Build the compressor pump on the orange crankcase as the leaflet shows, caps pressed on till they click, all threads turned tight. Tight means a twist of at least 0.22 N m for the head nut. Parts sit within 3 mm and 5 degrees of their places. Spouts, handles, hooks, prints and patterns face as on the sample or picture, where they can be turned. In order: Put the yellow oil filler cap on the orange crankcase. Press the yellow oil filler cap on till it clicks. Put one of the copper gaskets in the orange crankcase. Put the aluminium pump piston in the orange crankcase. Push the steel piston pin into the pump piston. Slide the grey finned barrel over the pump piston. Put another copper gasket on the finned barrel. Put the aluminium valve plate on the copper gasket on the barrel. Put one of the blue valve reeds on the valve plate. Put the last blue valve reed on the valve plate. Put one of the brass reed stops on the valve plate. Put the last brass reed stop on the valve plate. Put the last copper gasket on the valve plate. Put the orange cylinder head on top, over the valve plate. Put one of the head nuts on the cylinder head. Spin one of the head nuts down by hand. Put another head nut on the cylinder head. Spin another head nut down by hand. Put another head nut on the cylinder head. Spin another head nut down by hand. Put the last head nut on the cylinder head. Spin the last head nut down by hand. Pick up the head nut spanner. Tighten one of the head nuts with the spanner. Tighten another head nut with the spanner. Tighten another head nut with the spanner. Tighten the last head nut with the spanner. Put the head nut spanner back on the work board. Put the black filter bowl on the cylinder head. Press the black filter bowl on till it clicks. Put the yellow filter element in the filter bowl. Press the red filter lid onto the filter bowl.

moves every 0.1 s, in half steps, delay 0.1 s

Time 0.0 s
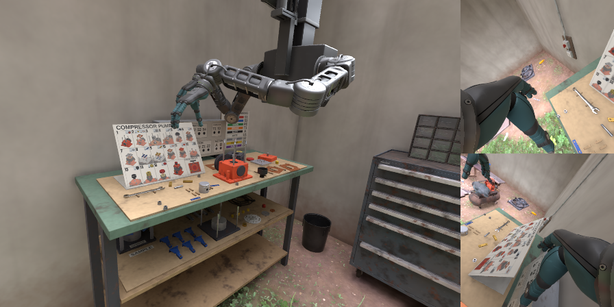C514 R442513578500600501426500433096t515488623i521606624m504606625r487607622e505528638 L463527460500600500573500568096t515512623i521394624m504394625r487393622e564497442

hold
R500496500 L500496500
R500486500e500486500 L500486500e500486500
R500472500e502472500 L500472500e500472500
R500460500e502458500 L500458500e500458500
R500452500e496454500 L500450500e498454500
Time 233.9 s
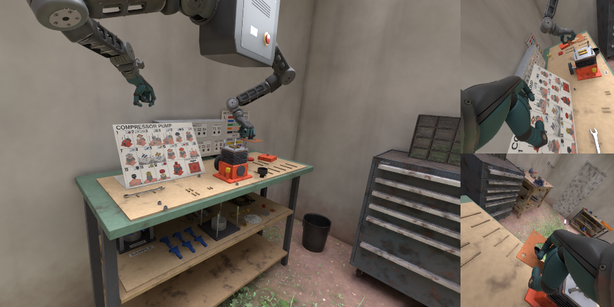C514 R528558576502600502578499437009t518529606i518562608m506543569r490541562e577462598 L410517494499600500471500404030t515484607i516422608m506456574r490460566e407456383

R471442465498506498500
R469450461498506498500
R463462457498506500500
R459474453498506500500
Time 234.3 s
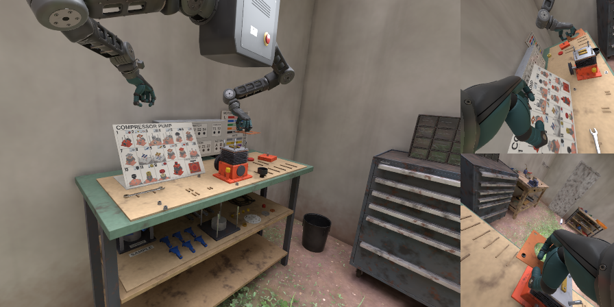C514 R521546569503600501575498434009t518529606i518562608m506543569r490541562e576461599 L410517494499600500471500404030t515484607i516422608m506456574r490460566e407456383

R457488449498508500500
R455500447496508498500
R457510449496506498500
R461516455498506500500
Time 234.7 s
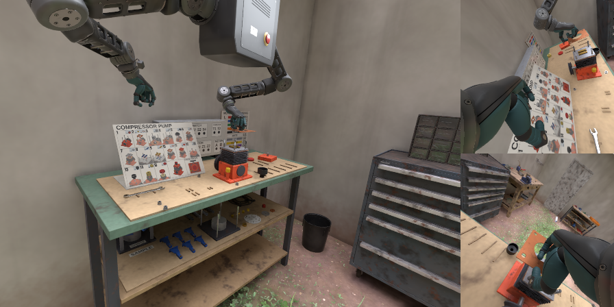C514 R513545558504600499572496430009t518529606i518562607m506543569r490541562e573472594 L410517494499600500471499404030t515484607i516422608m506456574r490460566e407456383

R469522463498506500500e479550465
R475524469
R481522475498504500500
R484516482
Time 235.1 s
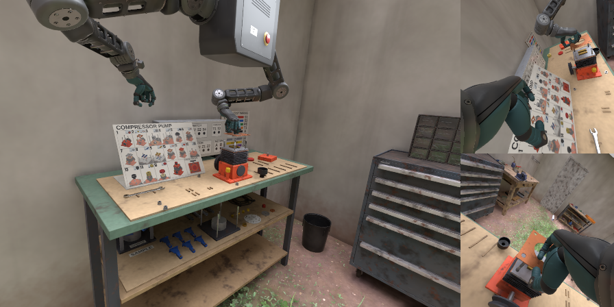C514 R506549551504600498570496428009t518529606i518562607m506543569r490541562e568483587 L410516494499600500471499404030t515484607i516422608m506456574r490460566e407455383

R490512490500502500500
R494508494
hold
hold
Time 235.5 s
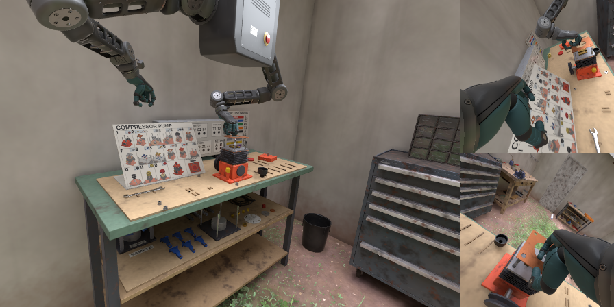C514 R504552549504600498568496427009t518529606i518562607m506543569r490541562e566486585 L410516494499600500471499404030t515484607i516422608m506456574r490460566e407455383

R500498500
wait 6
R502504500502498502500
R504510500504496504500
R504512500
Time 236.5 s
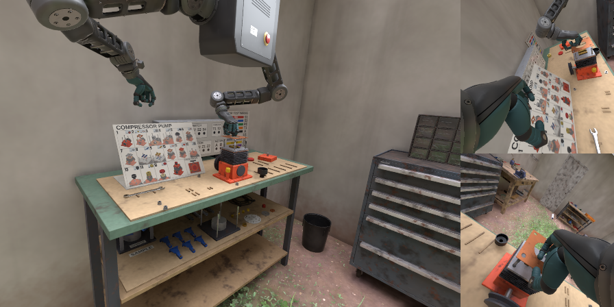C514 R505552549503600499569497428009t518529606i518562607m506543569r490541562e566486585 L410516494499600500471500404030t515484607i516422608m506456574r490460566e407455383

R500510500502498500500
R498508500502500500500
R500508500
R502508500
